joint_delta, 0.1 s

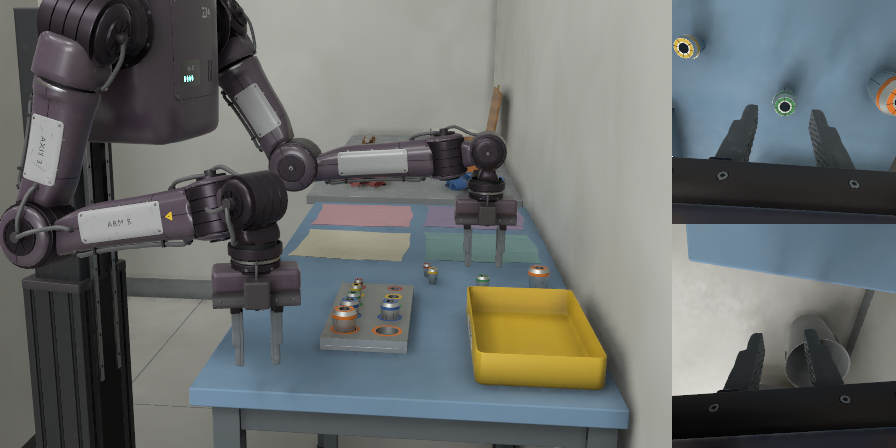R joints -18 5 6 123 24 -107 40, 342 -301 75, 0 1 -100, 93 37 0, 35. L joints 27 2 4 72 0 -99 -85, 588 269 66, 0 0 -100, 99 17 1, 46. Torso joints 845. Base. Camera 698 -1256 493, -25 94 -23, 97 25 0

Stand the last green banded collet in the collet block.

R500500500500500500500500 L496499499491500513502500 B500500500
